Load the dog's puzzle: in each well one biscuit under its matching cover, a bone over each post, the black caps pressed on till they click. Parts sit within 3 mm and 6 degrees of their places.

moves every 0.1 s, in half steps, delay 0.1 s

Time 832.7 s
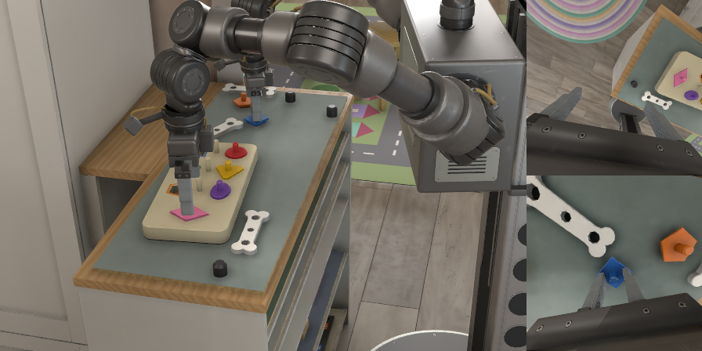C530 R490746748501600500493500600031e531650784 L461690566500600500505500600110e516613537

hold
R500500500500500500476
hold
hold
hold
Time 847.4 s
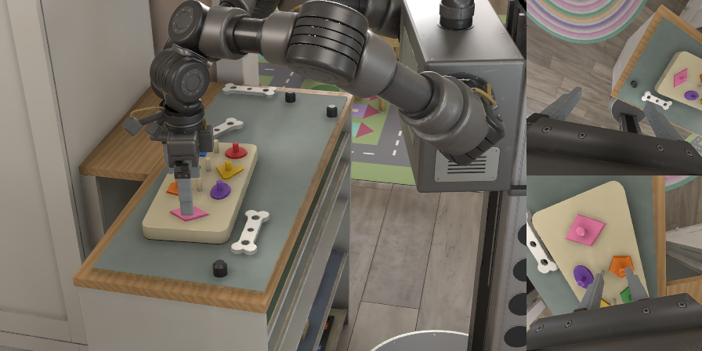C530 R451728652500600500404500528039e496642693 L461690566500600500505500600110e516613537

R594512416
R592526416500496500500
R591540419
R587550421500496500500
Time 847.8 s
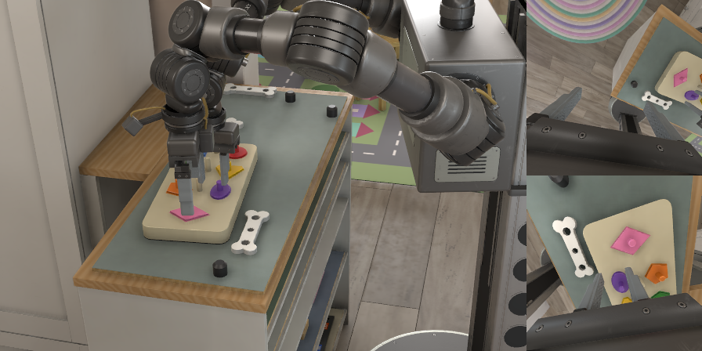C530 R468728637500600500403500526039e497641688 L461691566500600500505500600110e516613537

R573556433
R556554449
R532536470498498498500
hold
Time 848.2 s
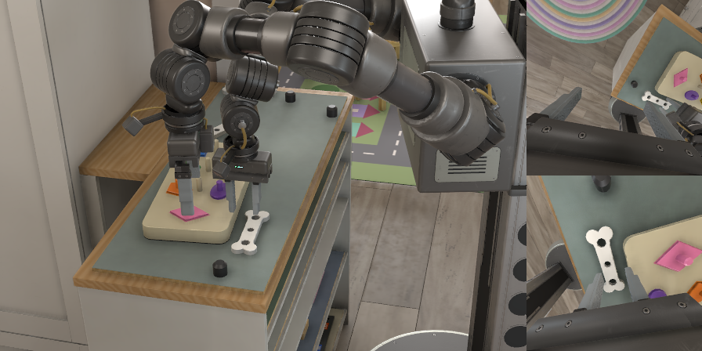C530 R483738623499600501403499524039e498647679 L461690566500600500505500600110e516613537

hold
hold
R500500500
R500514500
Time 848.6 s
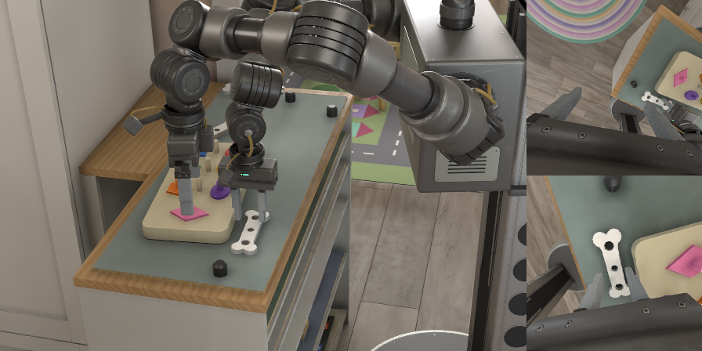C530 R485740622500600500403500523039e498649678 L461690566500600500505500600110e516613537

R498538500
R498550500
R498542500
R500524500
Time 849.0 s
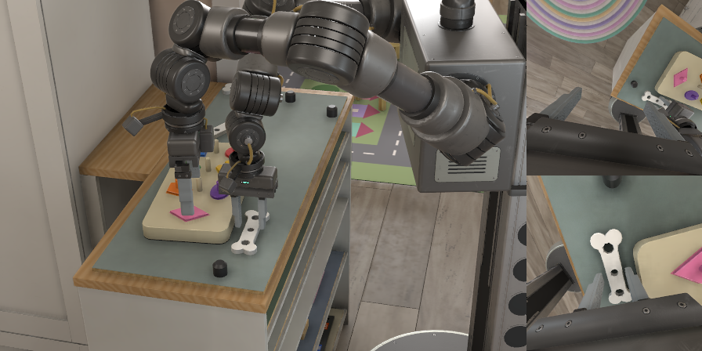C530 R484746622500600500403500523039e497653677 L461690566500600500505500600110e516613537

hold
hold
R500500502
hold
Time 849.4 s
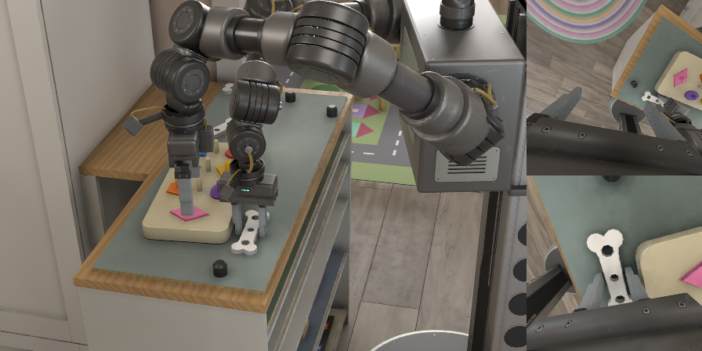C530 R484749622500600500403500523039e497655677 L461690566500600500505500600110e516613537

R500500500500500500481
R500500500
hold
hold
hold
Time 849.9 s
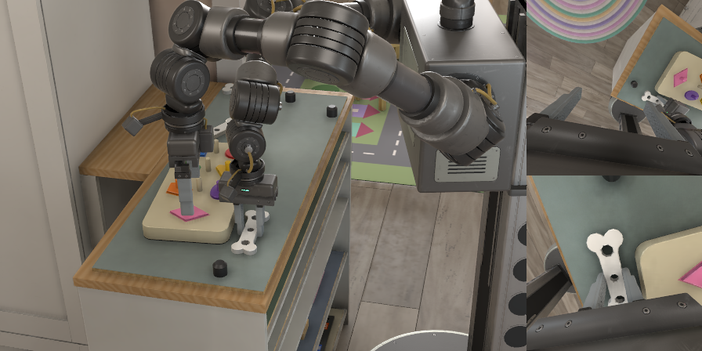C530 R484749622500600500403500523029e497655677 L461690566500600500505500600110e516613537

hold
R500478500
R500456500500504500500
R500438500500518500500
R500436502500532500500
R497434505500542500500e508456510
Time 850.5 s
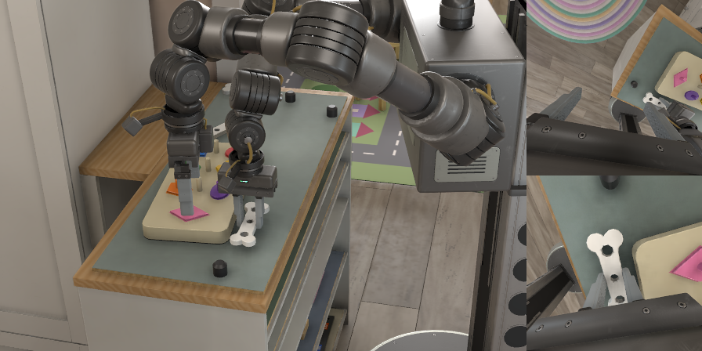C530 R484743622500600500404500527029e497651678 L461691566500600500505500600110e516613537

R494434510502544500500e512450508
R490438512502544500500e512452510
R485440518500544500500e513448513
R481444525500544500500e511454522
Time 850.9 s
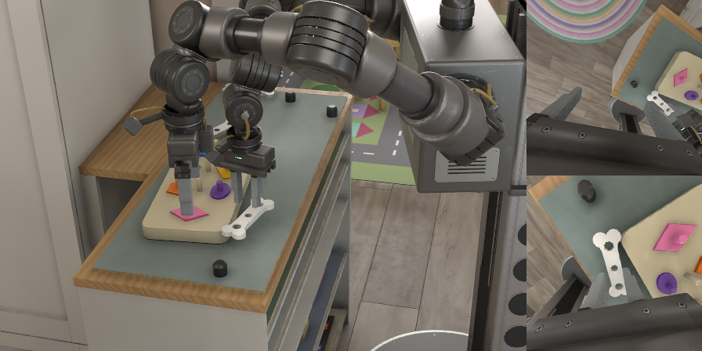C530 R483730623500600500415500553027e499642680 L461690566500600500505500600110e516613537

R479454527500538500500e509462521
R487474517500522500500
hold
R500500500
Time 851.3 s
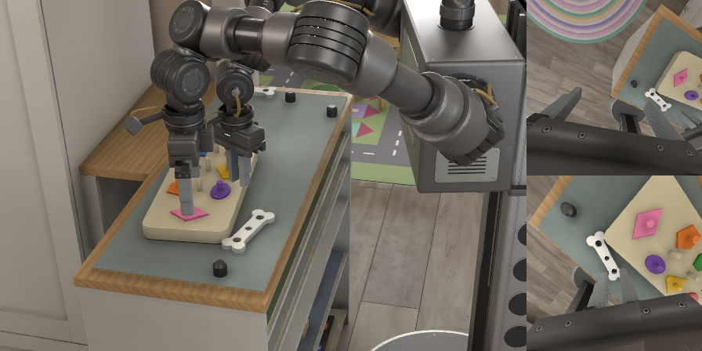C530 R480721628500600500431500572020e501635684 L461690566500600500505500600110e516613537

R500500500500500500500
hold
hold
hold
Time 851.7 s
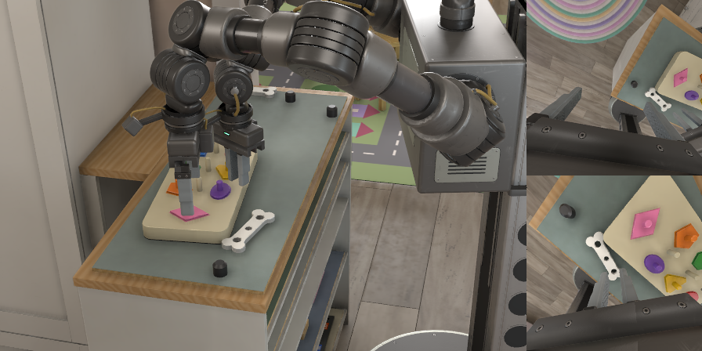C530 R480721628500600500431500572020e501635684 L461691566500600500505500600110e516613537

hold
R502486500500500500522
R504480499500498500500
R519516502500484500500
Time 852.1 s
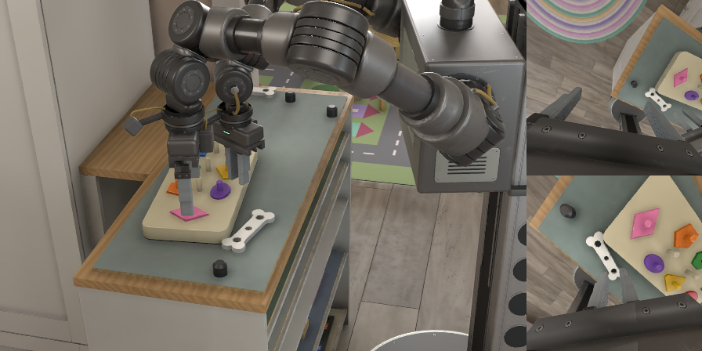C530 R480720627500600500431500572026e501635684 L461691566500600500505500600110e516613537

R534572505500468500500
R536614506500462500500
R526614505500466500500
R515578503500478500500
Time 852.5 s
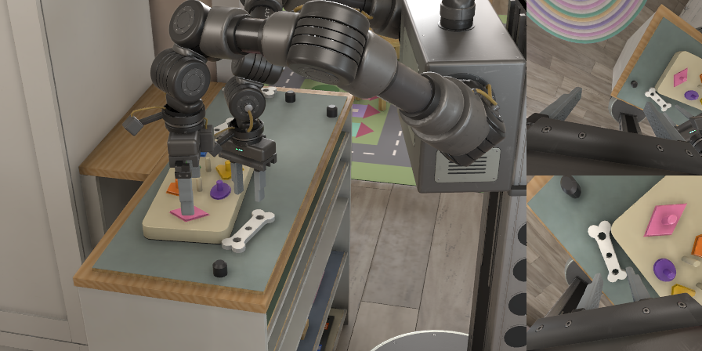C530 R485733628500600500419500558042e499640685 L461690566500600500505500600110e516613537

R506532501
hold
hold
hold
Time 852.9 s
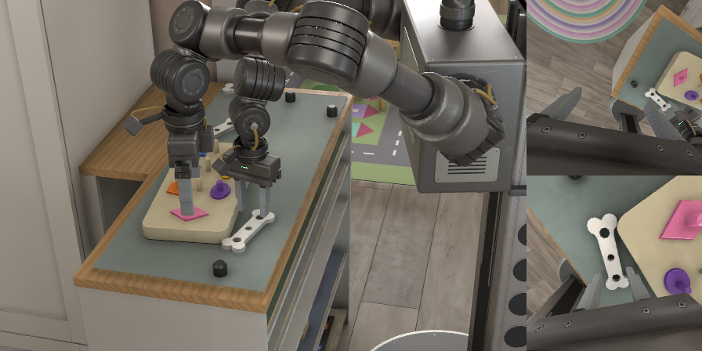C530 R486740628500600500415500552042e497646684 L461690566500600500505500600110e516613537

R500500500
R500504500
R502524500
R502546502
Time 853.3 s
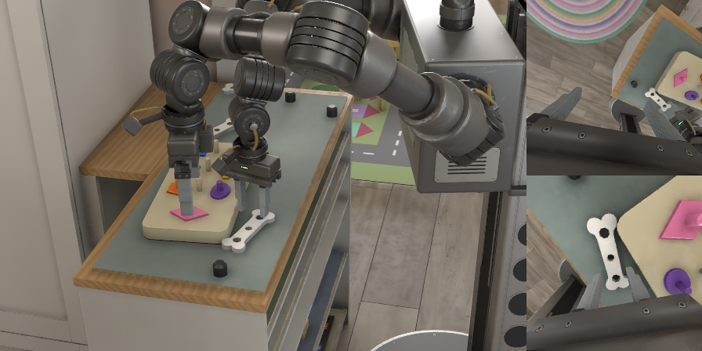C530 R486741628500600500415500552042e497646684 L461691566500600500505500600110e516613537

R500548502
R498536502
hold
R502506500
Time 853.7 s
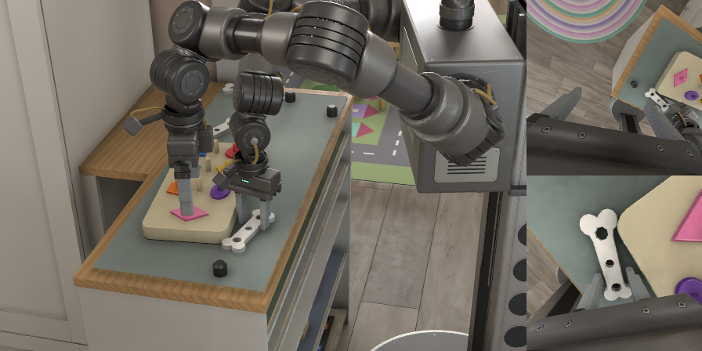C530 R486749629500600500415500552042e496651683 L461691566500600500505500600110e516613537

hold
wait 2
R500500500500500500478
hold
hold
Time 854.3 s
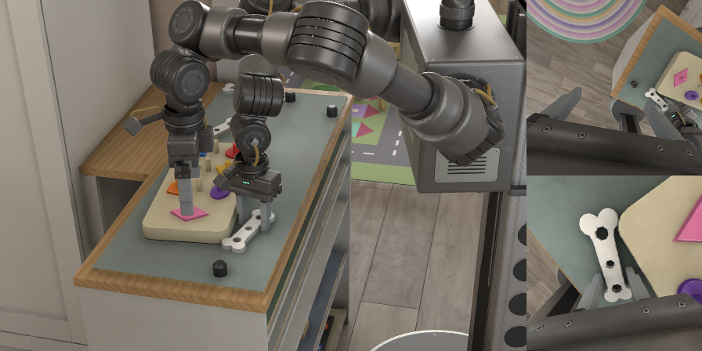C530 R486749628500600500415500552042e496652683 L461691566500600500505500600110e516613537

hold
hold
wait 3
R500478500
R500454500500502500500
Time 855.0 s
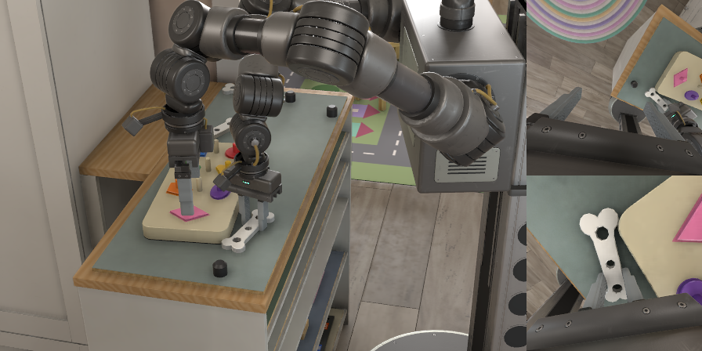C530 R486749628500600500415500552029e496652683 L461691566500600500505500600110e516613537

R498430502500516500500
R499420504500532500500
R494414510502544500500
R492414510500546500500
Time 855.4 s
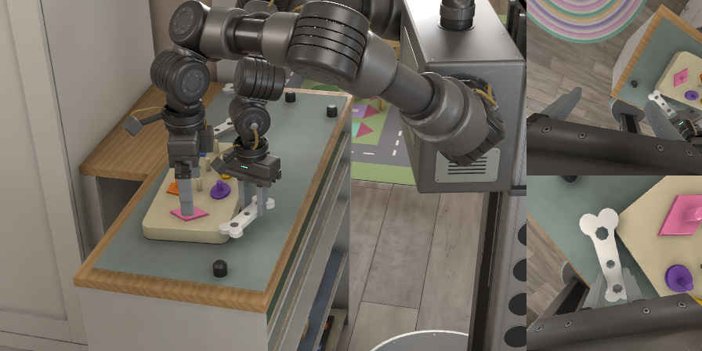C530 R486738629500600500420500560029e497645685 L461691566500600500505500600110e516613537

R487416513500544500500e518442515
R482418518500542500500e524432515
R475424528500542500500e523438520
R467432538500544500500e520446526
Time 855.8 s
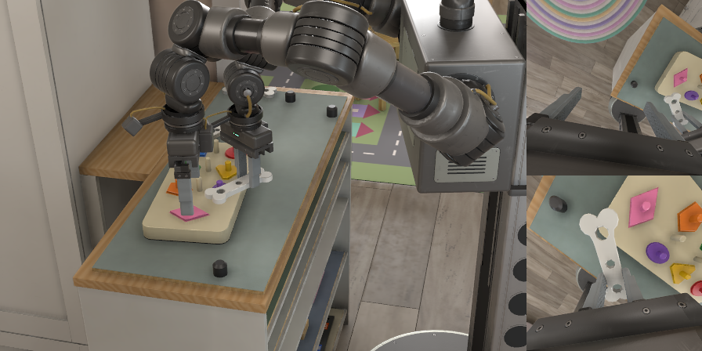C530 R484722631500600500441500581029e500634688 L461691566500600500505500600110e516613537

R457450548500544498500e513460532
R449466556500544500500e507474533
R444488562500544500500
R444506562500542500500
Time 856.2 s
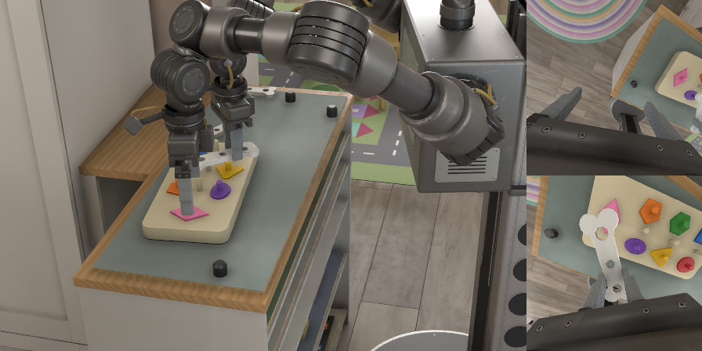C530 R476711639500600500467500594029e503626694 L461690566500600500505500600110e516613537

R449532556500542500500
R457550548502544500500
R469570534502544500500
R480574521500542502500
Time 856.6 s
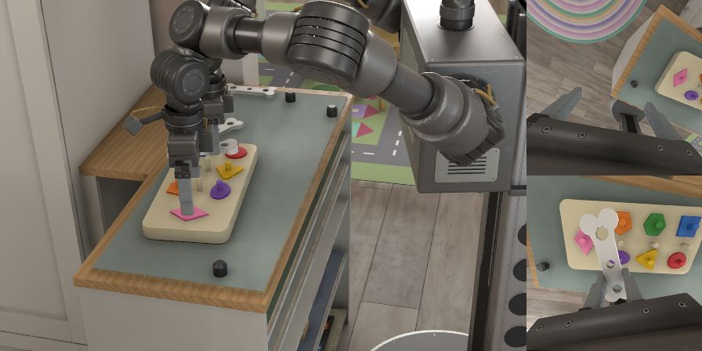C530 R466716650500600500495500600029e499631701 L461690566500600500505500600110e516613537

R490570510500534502500
R497554505500524502500
R498530502
R500510500
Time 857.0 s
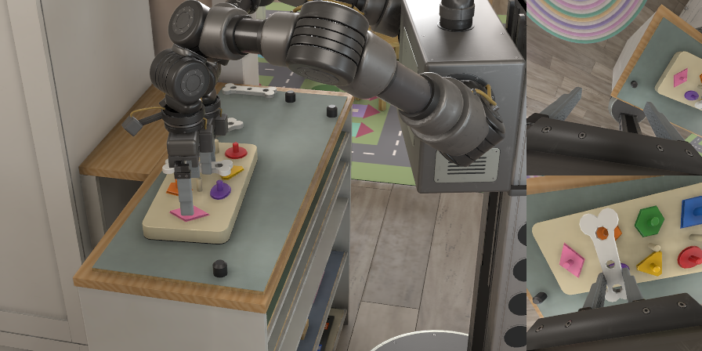C530 R464729653500600500519500598029e495641703 L461691566500600500505500600110e516613537

hold
hold
hold
R500508500
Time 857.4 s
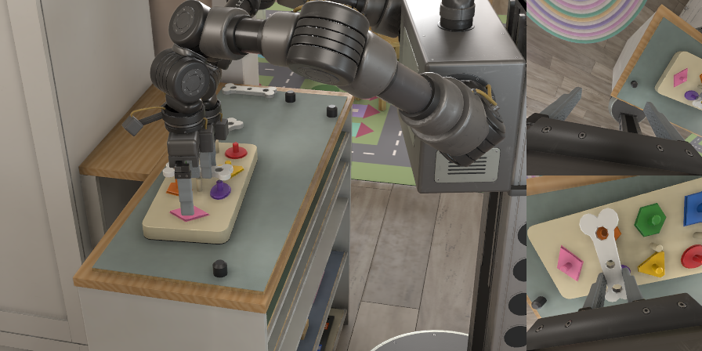C530 R464730653500600500520500598029e495642703 L461690566500600500505500600110e516613537

R500516500
R502524500
R500526500500502500500
R500530502
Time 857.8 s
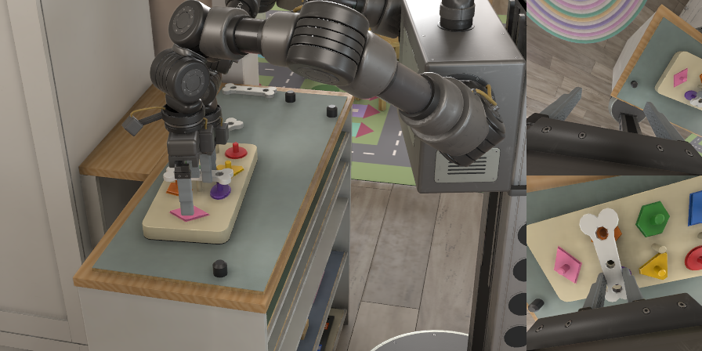C530 R464734653500600500520500598029e494644703 L461691566500600500505500600110e516613537

R500532502
R500528500
R500518500
R500510500
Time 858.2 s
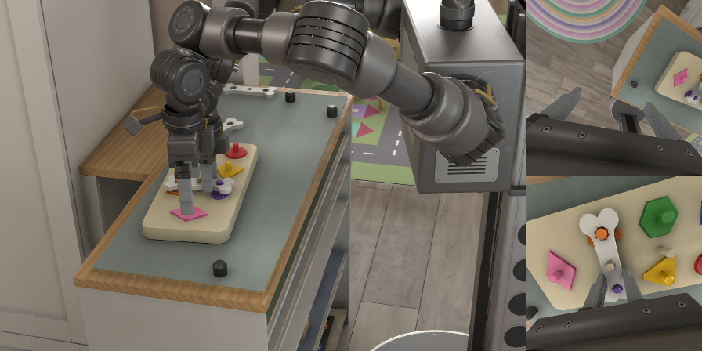C530 R463739653500600500521500598029e493648703 L461691566500600500505500600110e516613537

hold
hold
R502500500500500498513
hold
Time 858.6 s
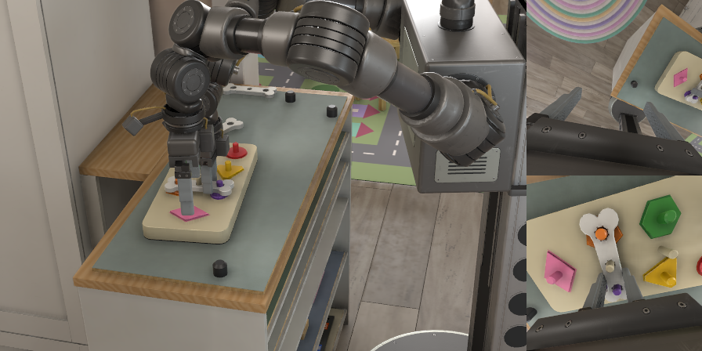C530 R463740653500600500521500598029e493648703 L461690566500600500505500600110e516613537

hold
R500500500
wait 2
R500464500
R500434508500496500500
